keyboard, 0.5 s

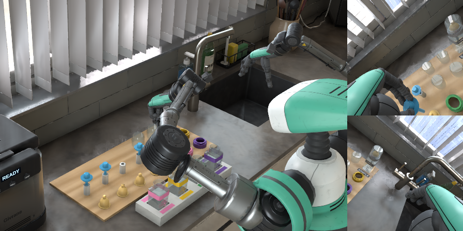R 346 877 1756, 0 100 0, -76 0 65, 96, tips 15 -12 123, 21 106 124, 4 106 125, -13 107 122, -28 104 102. L 32 933 1511, -1 100 0, 76 1 -65, 11, tips 14 -32 124, 24 -57 126, 6 -58 125, -10 -41 57, -22 -41 52. Base. Camera 1131, 4 51 86, 100 -7 0

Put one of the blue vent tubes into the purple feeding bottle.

L> d112 r9 w11 x11 ring -1 -1 -1
